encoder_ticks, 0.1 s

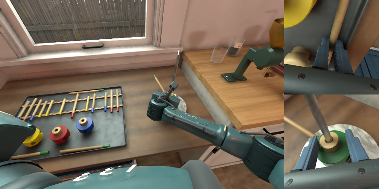R joints 58 0 -88 78 -5 -85 -87, 568 59 102, 88 -11 -47, -13 -99 -1, 46. L joints 66 121 -116 112 74 -46 118, 94 582 18, -7 12 -99, -86 -51 0, 11. Torso joints 423. Base. Head 21 45. Camera 105 29 553, 66 25 -71, 36 -93 0
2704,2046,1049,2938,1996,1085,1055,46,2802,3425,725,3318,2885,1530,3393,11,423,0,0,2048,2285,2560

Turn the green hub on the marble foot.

2705,2053,1047,2946,1998,1095,1051,46,2798,3434,738,3326,2891,1522,3387,0,423,0,0,2048,2284,2560
